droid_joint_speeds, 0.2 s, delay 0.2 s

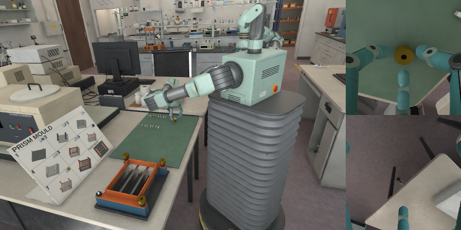R joints 107 66 -64 134 -114 148 153, 284 -301 372, 0 0 -100, 72 70 0, 142, tips 0 -82 147, 71 41 147, -71 41 147. L joints 64 30 -76 97 -149 113 26, 491 136 47, 0 -1 -100, 100 0 0, 40, tips 0 28 147, 24 -14 146, -24 -13 146. Torso joints 349. Base. Camera -517 907 692, 72 -54 -44, -62 -78 -6

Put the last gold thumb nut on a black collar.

[0.00, 0.00, 0.00, 0.00, 0.00, 0.00, 0.00, 0.00, 0.000, 0.000, 0.000, 0.000, 0.000, 0.000, 0.000, 0.000, 0.000, 0.01, 0.00, -0.02, -0.01, 0.01, -0.02, 0.01, 0.72, 0.000, 0.000, 0.000, 0.000, 0.000, 0.000, 0.000, 0.000, 0.000, 0.000, 0.000, 0.000, 0.00]
